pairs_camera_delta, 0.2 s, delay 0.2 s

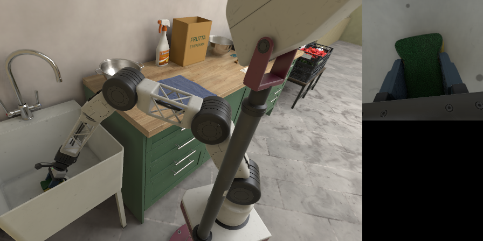R -727 344 1149, -54 82 16, -64 -53 56, 48. Camera 1639, 12 -79 -60

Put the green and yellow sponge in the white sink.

position x=-1 y=+9 z=+7 grip=-1
